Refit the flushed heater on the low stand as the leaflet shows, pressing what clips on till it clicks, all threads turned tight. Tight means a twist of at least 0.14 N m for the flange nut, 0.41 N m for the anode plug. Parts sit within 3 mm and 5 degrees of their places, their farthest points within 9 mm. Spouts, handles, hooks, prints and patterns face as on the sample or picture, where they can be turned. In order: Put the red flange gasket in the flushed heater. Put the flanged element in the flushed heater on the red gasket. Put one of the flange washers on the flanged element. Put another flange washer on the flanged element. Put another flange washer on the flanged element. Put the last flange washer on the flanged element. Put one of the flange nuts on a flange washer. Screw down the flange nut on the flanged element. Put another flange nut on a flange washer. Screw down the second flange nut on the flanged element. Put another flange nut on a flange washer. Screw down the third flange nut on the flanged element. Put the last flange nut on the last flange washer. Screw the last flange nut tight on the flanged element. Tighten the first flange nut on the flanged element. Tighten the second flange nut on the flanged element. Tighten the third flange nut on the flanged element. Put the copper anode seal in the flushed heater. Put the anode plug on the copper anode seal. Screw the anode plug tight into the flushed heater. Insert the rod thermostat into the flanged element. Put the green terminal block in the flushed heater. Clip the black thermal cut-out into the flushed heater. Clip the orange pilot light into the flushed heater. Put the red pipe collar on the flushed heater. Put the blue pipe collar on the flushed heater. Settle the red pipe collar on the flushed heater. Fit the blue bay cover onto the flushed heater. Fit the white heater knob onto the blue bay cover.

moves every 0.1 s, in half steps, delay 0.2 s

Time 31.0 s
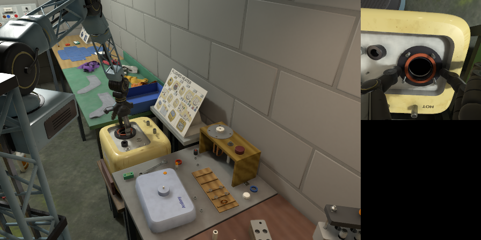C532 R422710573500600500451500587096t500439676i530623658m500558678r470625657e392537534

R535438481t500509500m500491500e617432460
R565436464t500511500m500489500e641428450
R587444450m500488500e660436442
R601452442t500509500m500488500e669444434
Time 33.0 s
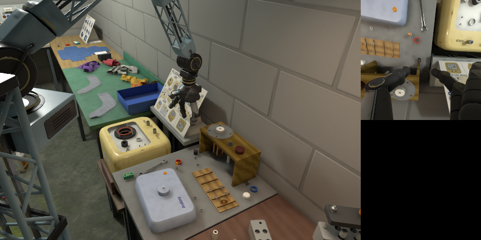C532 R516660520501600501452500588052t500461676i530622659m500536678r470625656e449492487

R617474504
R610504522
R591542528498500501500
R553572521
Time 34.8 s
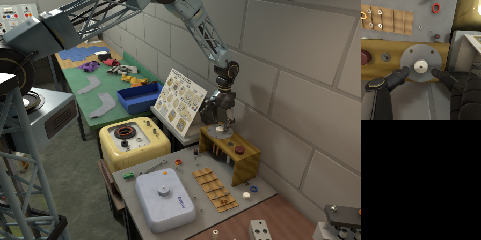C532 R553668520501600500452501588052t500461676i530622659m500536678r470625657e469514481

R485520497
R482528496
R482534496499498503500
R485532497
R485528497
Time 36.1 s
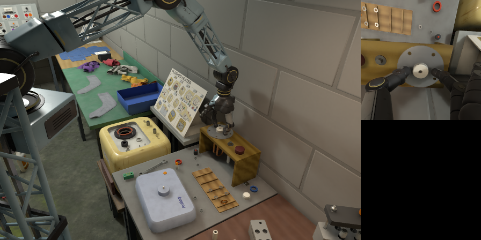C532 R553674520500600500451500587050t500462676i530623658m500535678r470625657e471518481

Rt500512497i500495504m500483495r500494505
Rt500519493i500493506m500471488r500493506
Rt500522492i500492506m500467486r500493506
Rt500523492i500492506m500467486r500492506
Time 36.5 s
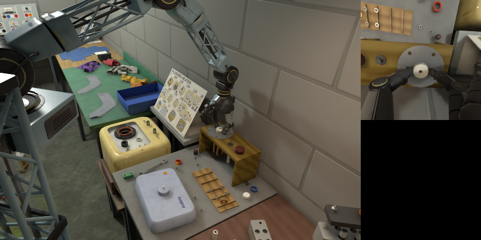C532 R553674520500600500451500587037t500468676i530624658m500528678r470624658e471518481

Ri500492506r500492506
Ri500492505r500492506
Rt500517495i500492505m500474491r500492505
Rt500511497i500492505m500483495r500492505
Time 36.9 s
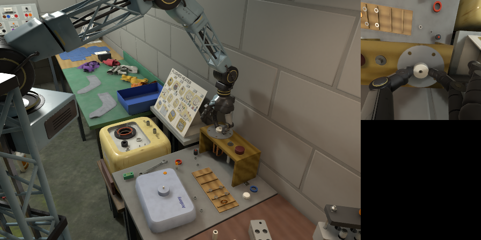C532 R553674520500600500451500587034t500470675i530614665m500527677r470614665e471518481

Rt500509498i500492505m500485496r500492505
Ri500492505r500492505
Ri500491504
hold
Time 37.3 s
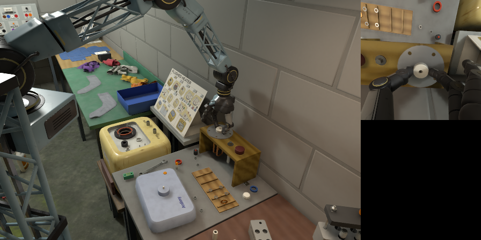C532 R553674520500600500451500587035t500470675i530604671m500528677r470605671e471518481

Ri500495502r500499500
hold
hold
R484512495r500498501
hold
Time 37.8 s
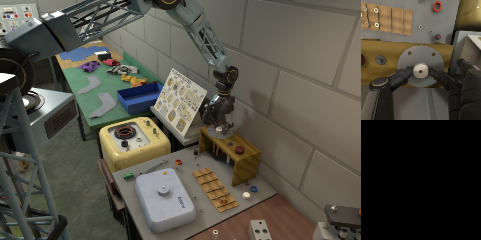C532 R553674520500600500451500587035t500469675i530595676m500528677r470599675e471518481

hold
Rt500511497m500483495r500498501
hold
Rt500512496m500481494r500499500
Rt500514496m500480493
Rr500499500
Rr500499500
Rt500513496
Rt500511497i500499501m500483495r500499501
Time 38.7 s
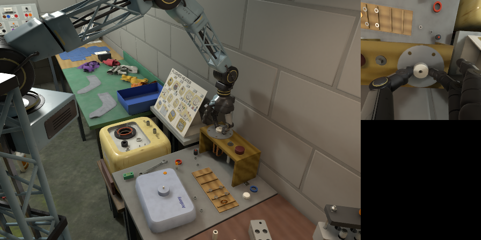C532 R553674520500600500451500587035t500470675i530594676m500528677r470595676e471518481

Rt500510498m500485496r500499500
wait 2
Rt500512496i500501500m500481494r500501500
Rt500514495m500477492
Rt500517495m500474491
Rt500518494m500472490
Rt500515496m500476492
R485504497t500510497i500499500m500483495r500498500
R485490497r500499500
R486466499t500513496m500479493e541552471
R486438499t500515495m500476491r500501500e535534469
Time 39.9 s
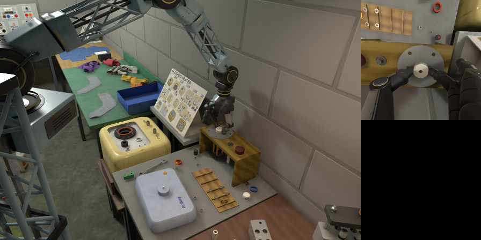C532 R552674520500600500451500587035t500470675i530594677m500528678r470593677e471518481

R486416499t500518494m500472489
R486402499t500520493m500469488r500501500
R485394497t500522492m500466486
R482394496m500467486
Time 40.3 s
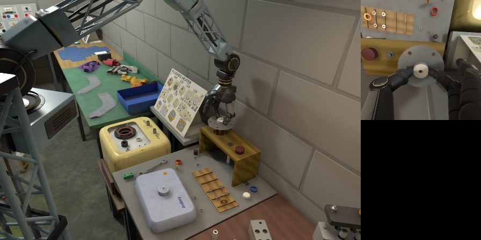C532 R553658521501600500451500587034t500470675i530594677m500527678r470594677e467508480

R470402503496500502500
R450414514
R425442525498500501500
R400478534
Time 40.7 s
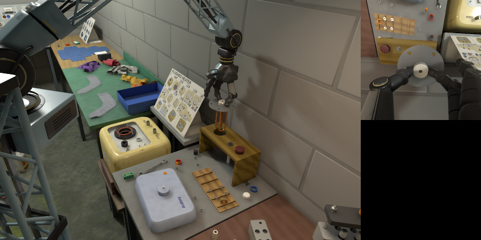C532 R552635521501600501451500587034t500470675i530594677m500527677r470595676e460493475

R389508543
R394520552
R396526551e525546525
R394532547
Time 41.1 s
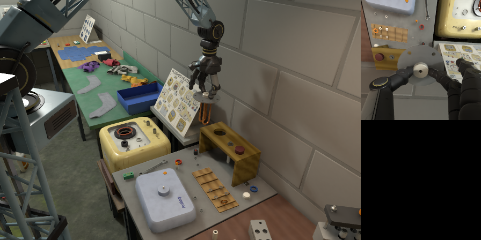C532 R532630528501600501451500587034t500470675i530594677m500527677r470595676e449482477

R392532548498500501500
R394532547
R394532547
R393532545
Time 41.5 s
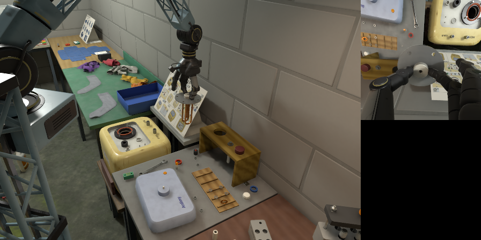C532 R510636537501600500451500587034t500470675i530594677m500527677r470595676e439481485

R393532545
R393532545
R394534547
R394534547e523540521
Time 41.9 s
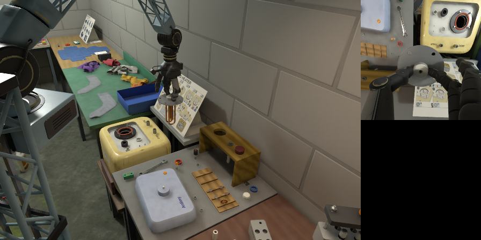C532 R489643545501600500451500587034t500470675i530594677m500527677r470595676e429481493

R394532547e522538520
R393532545e524536519
R392534544
R393534545
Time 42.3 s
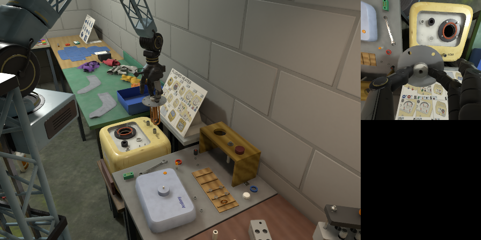C532 R468649554501600500451500587034t500470675i530594677m500527677r470595676e417484502

R394534547
R394536544
R396538544
R400540542
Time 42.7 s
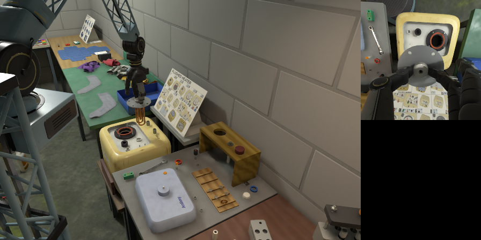C532 R446656563500600500451500587034t500470675i530594677m500527677r470595676e405489510

R412542539
R431544531
R454540521
R476536511
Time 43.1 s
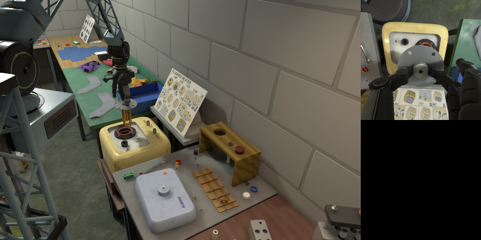C532 R427664571501600500451500587034t500470675i530594677m500527677r470595676e393496518

R491524505
hold
R496504502
R496502502
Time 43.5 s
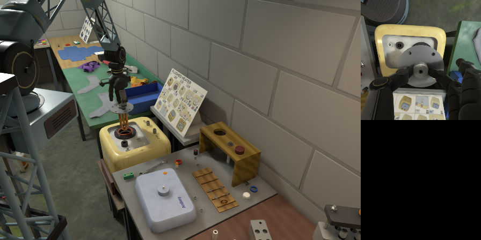C532 R423670573500600500451500587034t500470675i530594677m500527677r470595676e389502522

hold
hold
hold
R498504505
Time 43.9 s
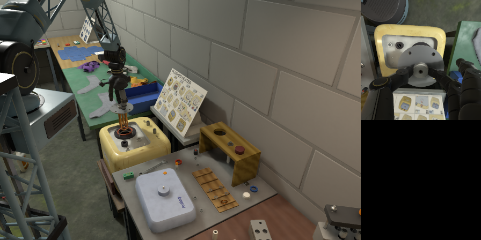C532 R422670573500600500451500587034t500470675i530594677m500527677r470595676e390502522

R498506505
hold
hold
R497502504
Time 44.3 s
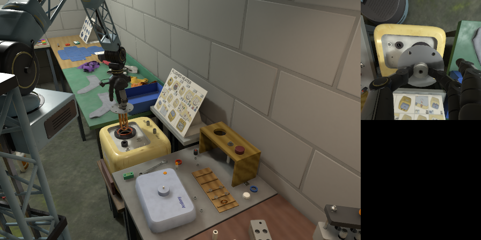C532 R423670573500600500451500587034t500470675i530594677m500527677r470595676e390502522

R497504504
R497516504
R499534503496502502500
R500552504
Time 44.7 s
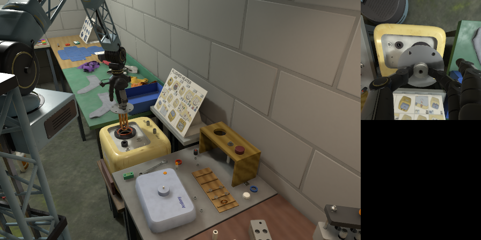C532 R423671573500600500451500587034t500470675i530594677m500527677r470595676e390502522

R500562504e591546504
R496566502e589548504
R495568503e595548502
R498568501e600548500
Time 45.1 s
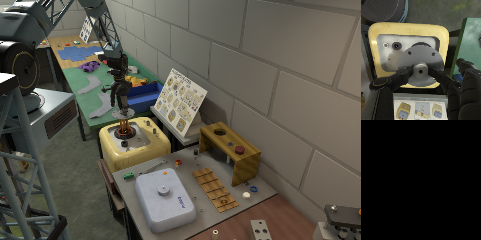C532 R423681573499600499452501588034t500470675i530594677m500527677r470595676e391510525

R499568503e602548499
R498564501e603546496
R496556502e599540493
R496546500e595532491
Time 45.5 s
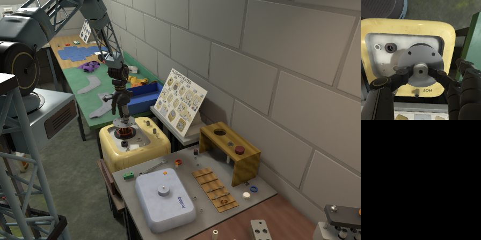C532 R423695573499600499452501588034t500470675i530594677m500527677r470595677e392522530

R496534502e593520487
R499520503e594510485
R498510501e595500482
Re592494481
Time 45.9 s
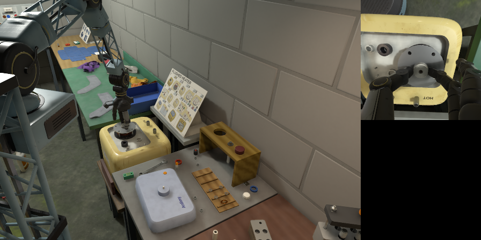C532 R423703574499600499452501588034t500470675i530594677m500527677r470595676e393530532

R496502500499500498500
hold
hold
hold
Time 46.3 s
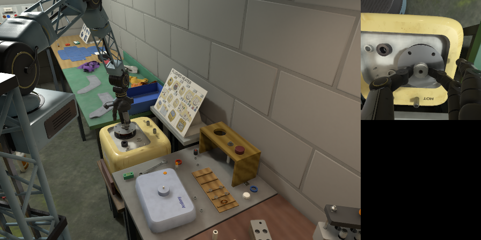C532 R423703573500600499452501588034t500470675i530594677m500527677r470595677e393530532

hold
hold
R498502501
hold
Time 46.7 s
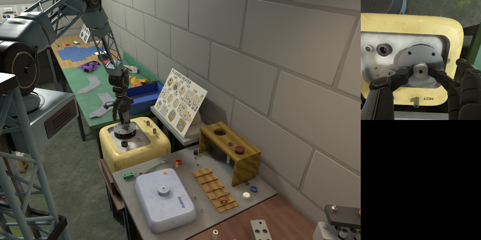C532 R423703573500600499452501588034t500470675i530594677m500527677r470595677e392530532

hold
hold
R496506502
R496510502500500500500
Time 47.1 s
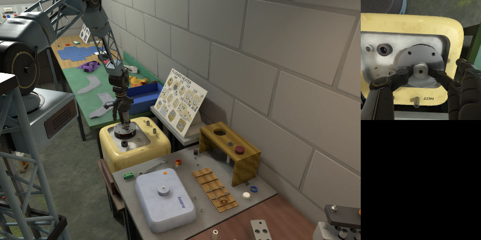C532 R423703573500600499452501588034t500470675i530594677m500527677r470595677e392530532

R496514502502500499500
R496514502
R496514502
R497514504
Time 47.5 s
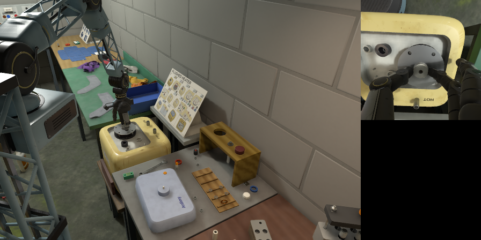C532 R423705573500600500452500588034t500470675i530594677m500527677r470595676e392531532

R498514501
R498514501
R498514501
R496514502
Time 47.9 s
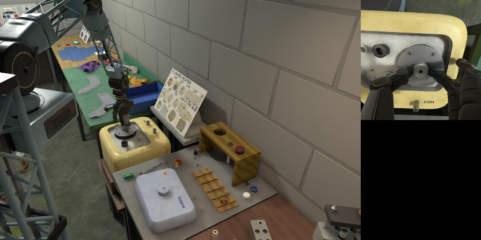C532 R423707573500600500452500588034t500470675i530594677m500527677r470595677e392533533

R496512502
R498498501502500499500
R496498502500500500500
R496500502
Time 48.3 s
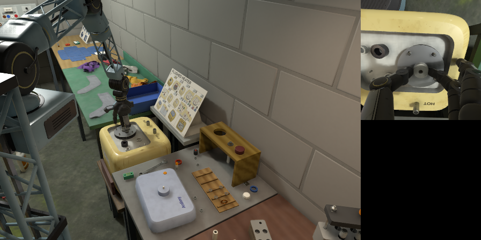C532 R423708573501600500452500588034t500470675i530594677m500527677r470595677e392535533

hold
hold
hold
hold
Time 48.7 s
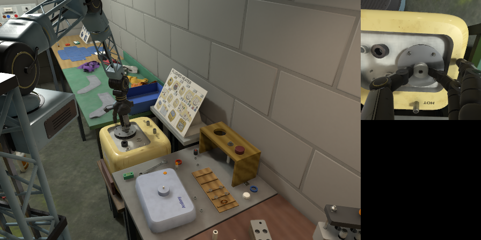C532 R423708573501600500452500588034t500470675i530594677m500527677r470595677e392534533

R496504502
R496508502
R498510501
R498510501
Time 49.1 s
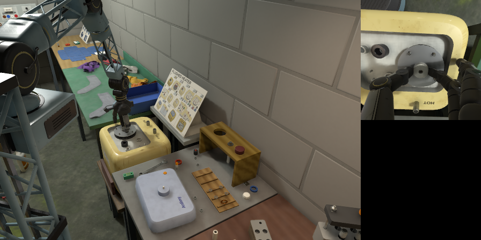C532 R423708573501600500452500588034t500470675i530594677m500527677r470595676e393534533

hold
hold
R496498502
hold
